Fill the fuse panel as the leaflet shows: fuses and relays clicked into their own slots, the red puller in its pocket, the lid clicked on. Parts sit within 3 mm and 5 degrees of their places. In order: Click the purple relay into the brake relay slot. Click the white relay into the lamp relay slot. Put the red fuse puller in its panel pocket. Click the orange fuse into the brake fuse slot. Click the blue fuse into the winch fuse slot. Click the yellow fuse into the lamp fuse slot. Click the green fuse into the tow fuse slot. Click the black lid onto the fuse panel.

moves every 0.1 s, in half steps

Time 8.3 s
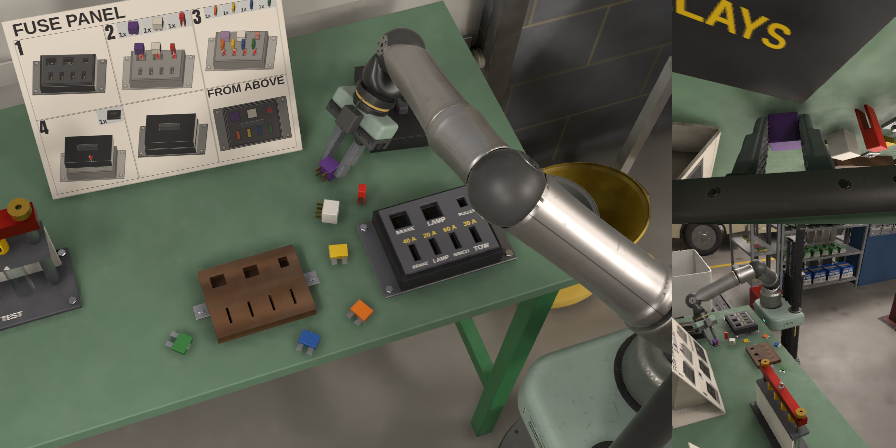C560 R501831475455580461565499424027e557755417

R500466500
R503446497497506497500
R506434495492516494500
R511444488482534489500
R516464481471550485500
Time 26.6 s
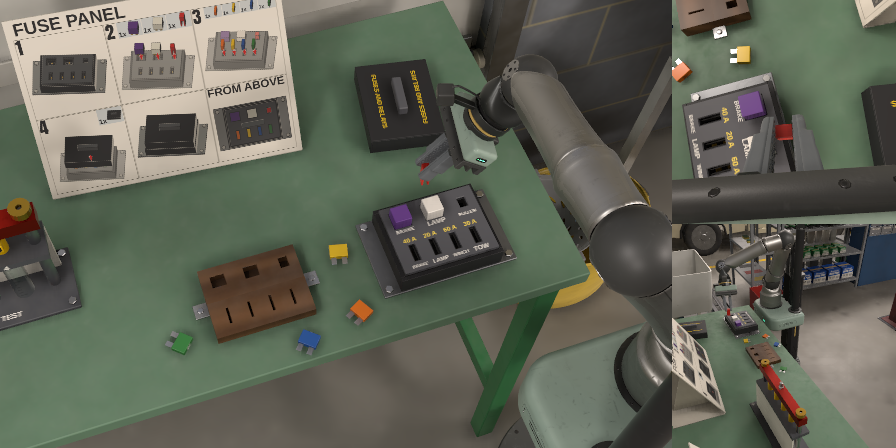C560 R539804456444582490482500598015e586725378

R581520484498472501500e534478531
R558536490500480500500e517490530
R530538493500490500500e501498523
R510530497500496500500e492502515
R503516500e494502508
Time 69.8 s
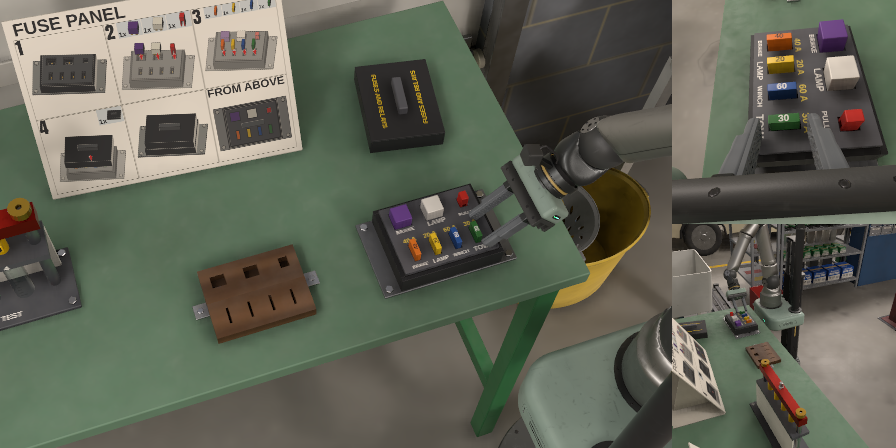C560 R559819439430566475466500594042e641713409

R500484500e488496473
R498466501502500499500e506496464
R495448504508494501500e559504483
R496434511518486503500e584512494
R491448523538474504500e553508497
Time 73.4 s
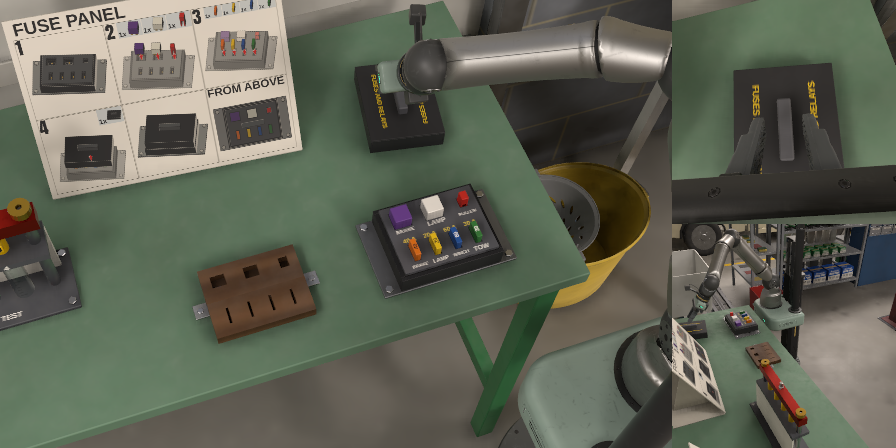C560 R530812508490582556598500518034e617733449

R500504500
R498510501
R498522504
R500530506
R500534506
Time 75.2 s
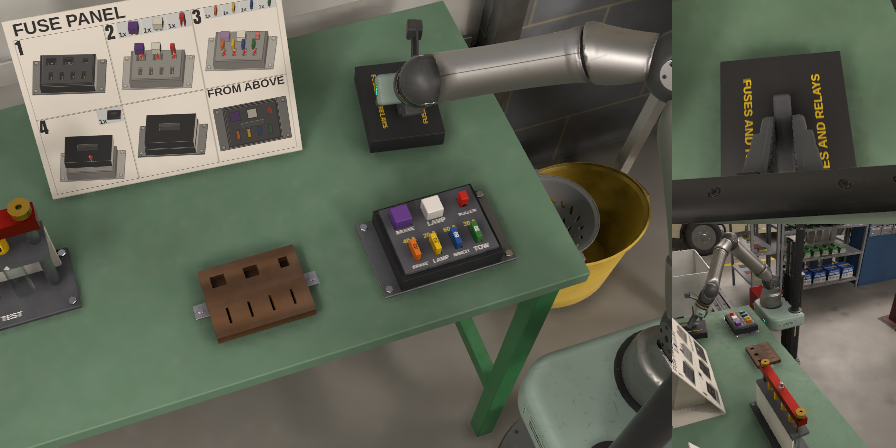C560 R530822510490582556599500517015e614736453

R490462498
R484430493501502502500e504488486
R477406491500506506500
R478404480494520518500
R480420470488536532500
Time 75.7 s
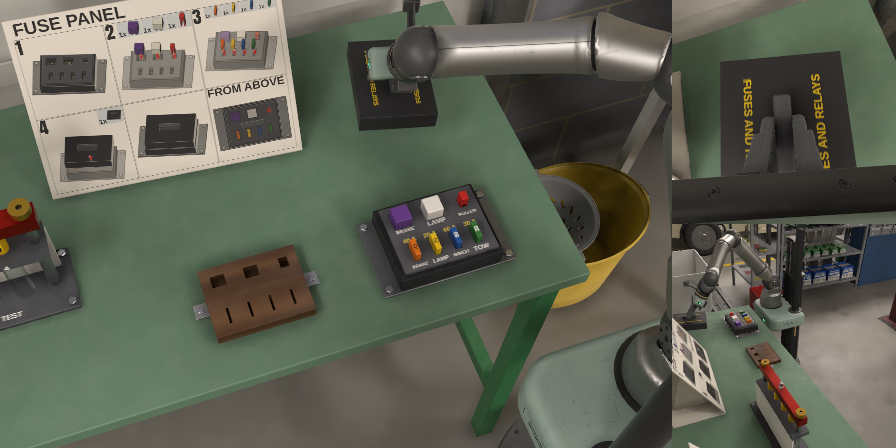C560 R525803507489583555599507509015e615732448

R489448462479556544500
R495472454474570553500
R498486449470576557500e519476470
R501490446466580555500e522476471
R503492448463582552500e518476466
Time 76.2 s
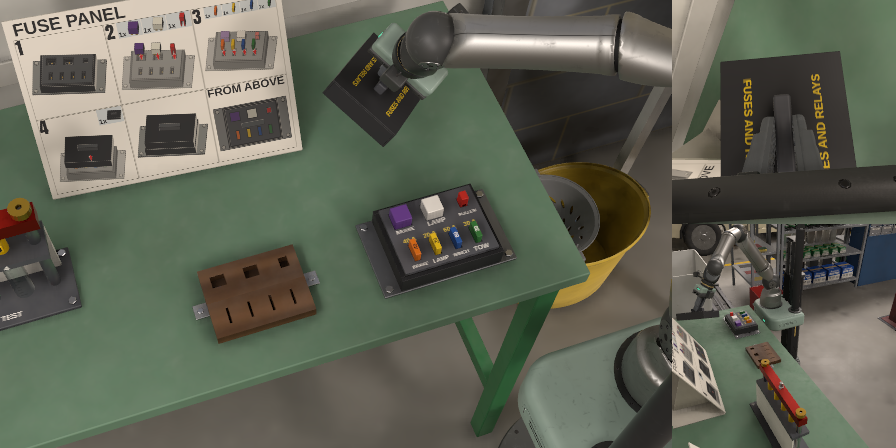C560 R524795494480588544570544443015e619725439

R503490445461582549500
R504490446458584546500
R507490449457586545500
R508490448456586540500
R511490448453586537500
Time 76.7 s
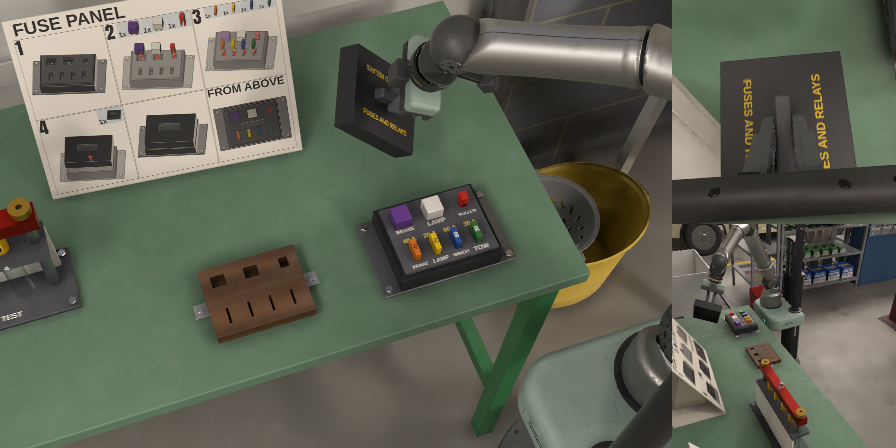C560 R525792479469591528485525404015e623718426

R511490448450584534500
R514490451448584531500
R515490450447586527500
R517488449444586524500
R518488450442584521500
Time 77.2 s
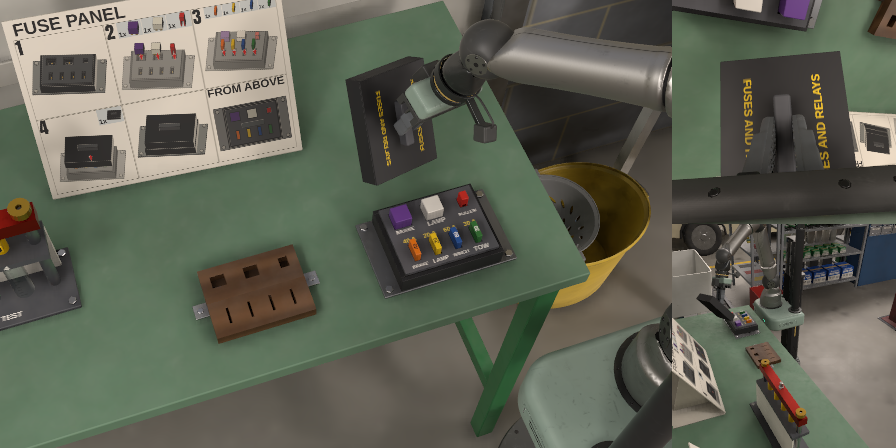C560 R528790467461591514423476441015e626713411

R521490453441584517500
R524490451439584512500
R524488451438582511500
R525488452436582508500
R526488454434582503500e487500435
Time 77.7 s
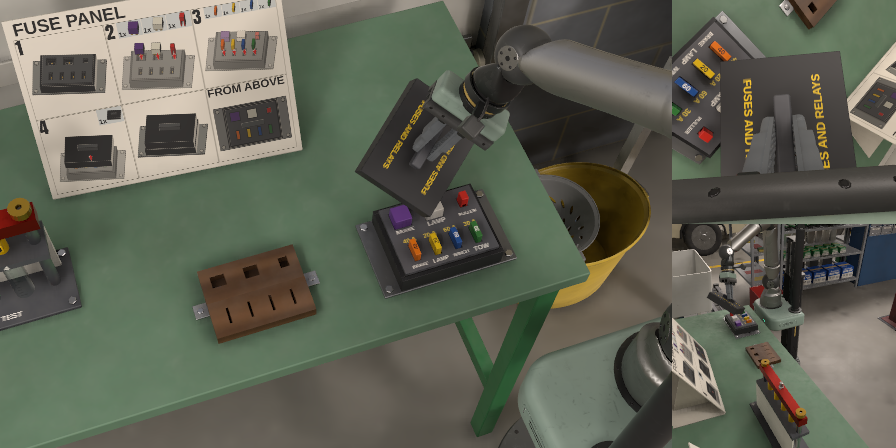C560 R535786452452587495420458543015e626711394

R526490454436578499500e484502438
R526496457439572497500
R521516463449556496500
R515540474463540497500
R508566488477524498500
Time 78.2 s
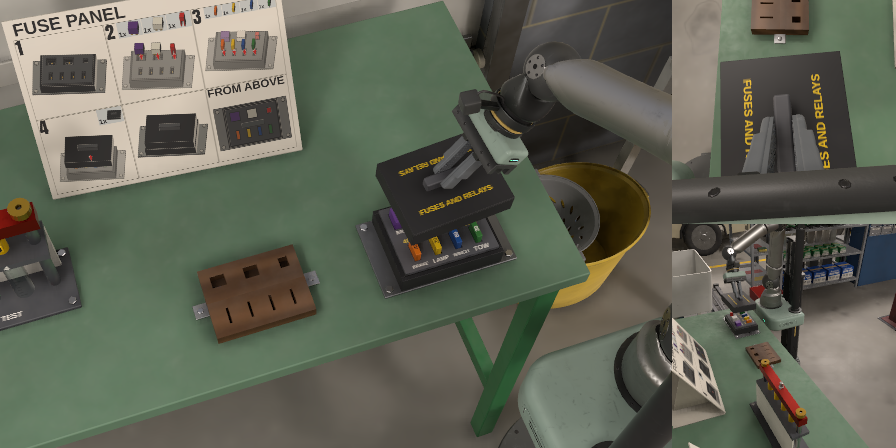C560 R541789442446582482463496593015e623712382

R503578495
R502564499497502500500
R502538499
R500518500
R500506500
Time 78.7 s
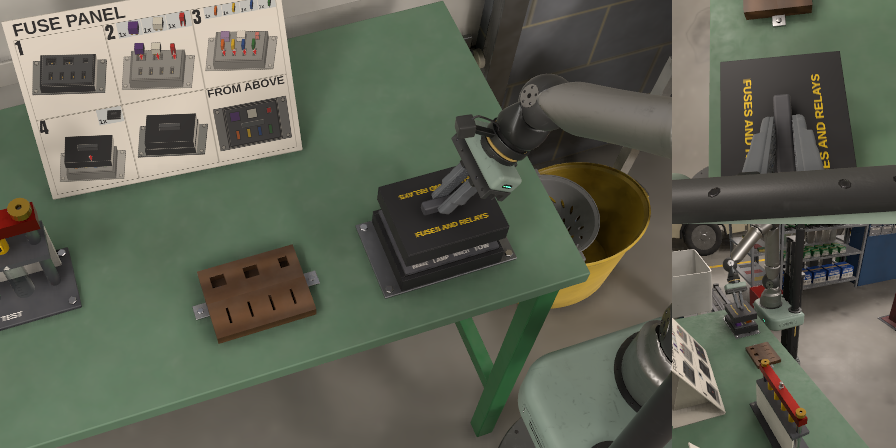C560 R542804441446582481467501594015e625711393

hold
hold
R500512500502500499500
R500524500
R500528500
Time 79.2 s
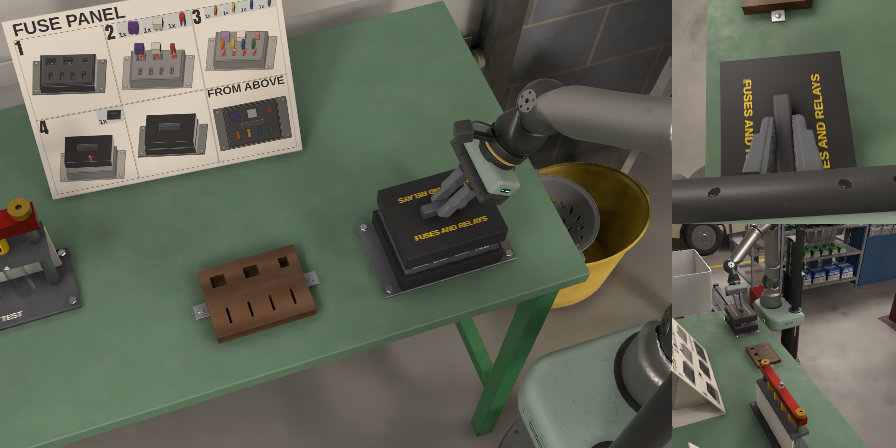C560 R542806441446582481467500594015e626711395

R500526500
R500522500
R500516500
R500516500
R500516500
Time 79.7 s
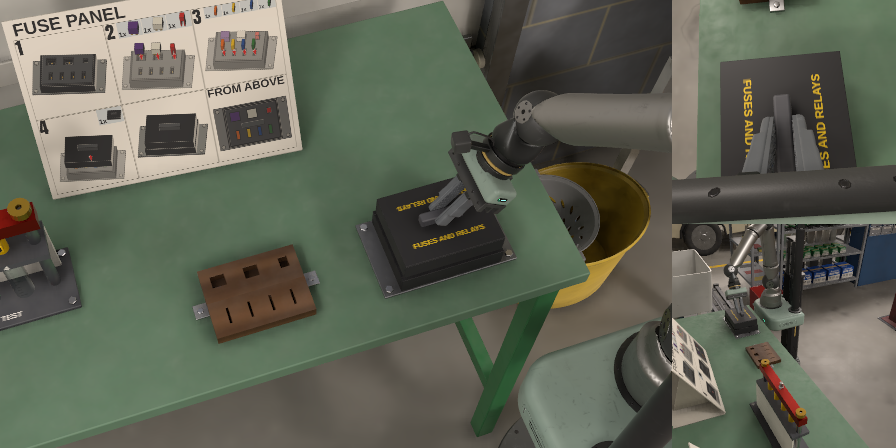C560 R542812441446582481467500594015e627712401

R501514502
R500518500
R500518500
R501516502
R501506502
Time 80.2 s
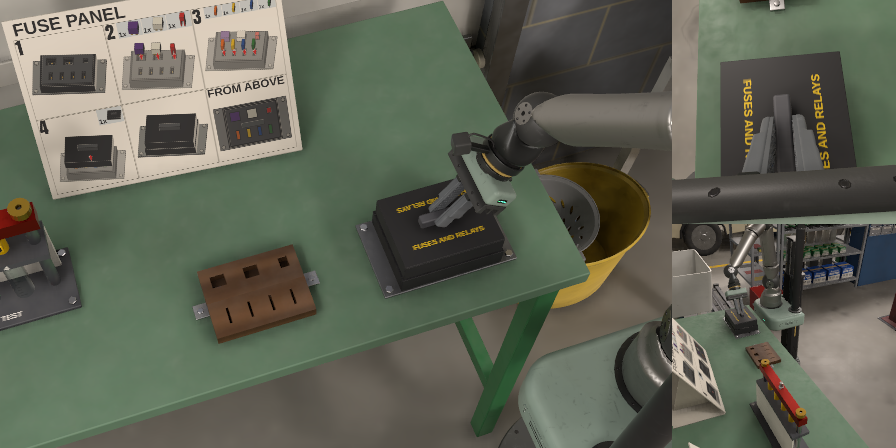C560 R542813441446582481467500594015e627712402

R501496502
R501494502
hold
hold
R501494502502500499514
hold
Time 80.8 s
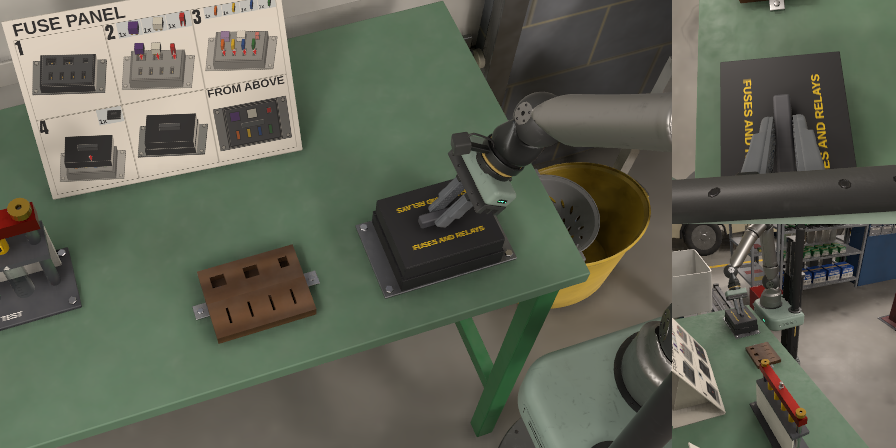C560 R542813441446582481467500594016e627712401

hold
hold
hold
hold
R500488500
R500474500500500500540
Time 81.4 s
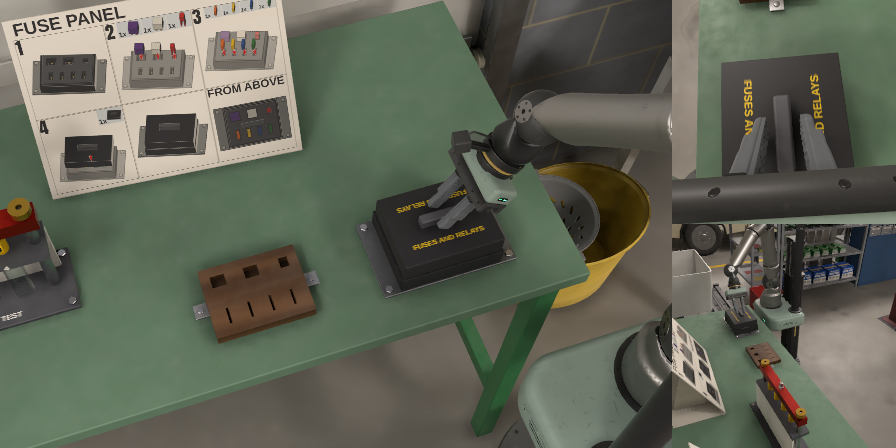C560 R542811441446582481467500594029e627712399

R500450500500500500540
R500430500498500501540
R500420497500500500518e483504433
R500424500e483506443
R499444498e487504466
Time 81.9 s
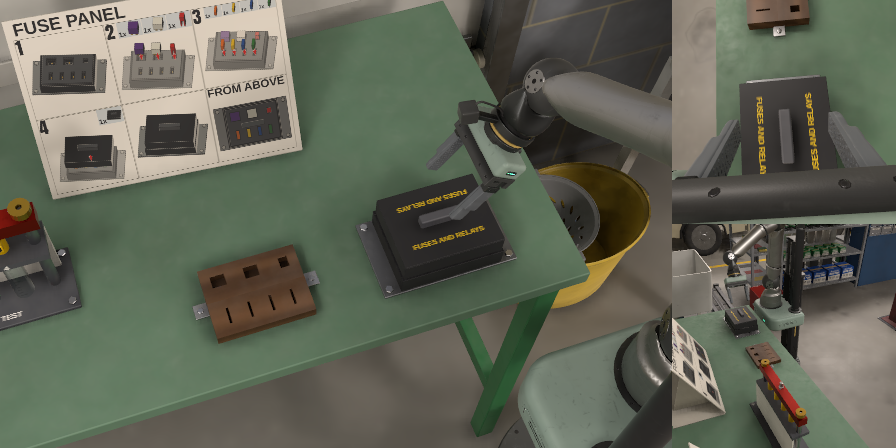C560 R542795441446582482467499594080e623712383

R498466501e494502484
R500484500e497502497
R500496500e498500501
Re500500503
hold
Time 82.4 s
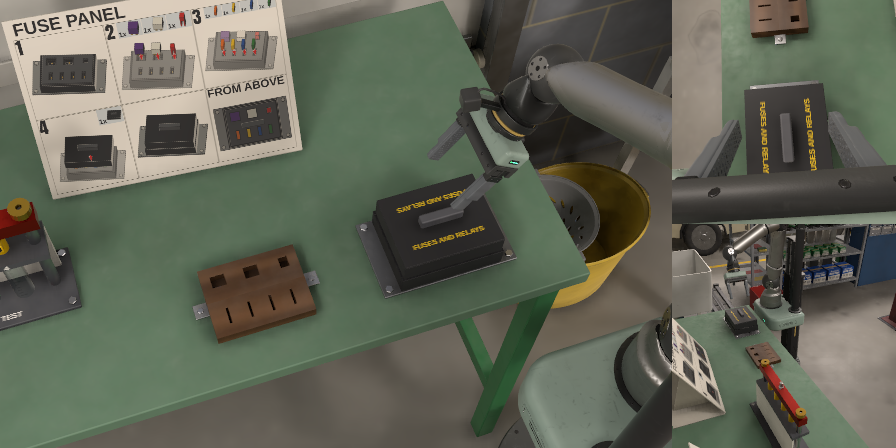C560 R542788441446582482467500594080e622712381

hold
hold
hold
hold
hold
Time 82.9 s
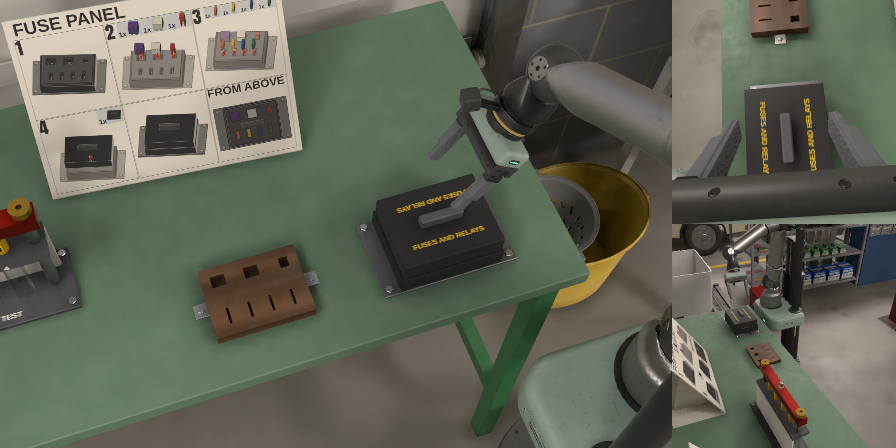C560 R542788441446582482467500594080e622712381

done
